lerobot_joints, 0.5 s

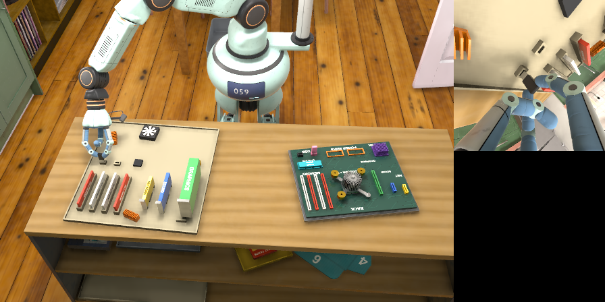R joints 55 54 83 67 39 -115, 484 -471 48, 62 5 -78, 78 9 62, 23, tips 0 28 100, 18 8 146, -10 3 143. Torso joints 320. Base. Camera 1474 85 1176, -67 -9 -74, -8 100 -4
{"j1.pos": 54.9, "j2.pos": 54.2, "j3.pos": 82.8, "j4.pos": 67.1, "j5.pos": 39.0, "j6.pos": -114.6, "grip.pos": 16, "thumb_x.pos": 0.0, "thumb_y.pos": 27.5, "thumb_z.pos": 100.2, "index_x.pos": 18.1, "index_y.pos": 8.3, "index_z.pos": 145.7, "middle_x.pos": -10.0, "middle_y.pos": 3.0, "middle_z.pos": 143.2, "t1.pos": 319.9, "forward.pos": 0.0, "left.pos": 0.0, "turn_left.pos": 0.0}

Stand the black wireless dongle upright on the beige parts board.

{"j1.pos": 54.9, "j2.pos": 54.5, "j3.pos": 82.8, "j4.pos": 67.6, "j5.pos": 38.8, "j6.pos": -115.1, "grip.pos": 5, "thumb_x.pos": 0.0, "thumb_y.pos": 27.6, "thumb_z.pos": 100.7, "index_x.pos": 10.0, "index_y.pos": 5.5, "index_z.pos": 142.6, "middle_x.pos": -3.2, "middle_y.pos": 4.4, "middle_z.pos": 140.7, "t1.pos": 319.9, "forward.pos": 0.0, "left.pos": 0.1, "turn_left.pos": 0.0}
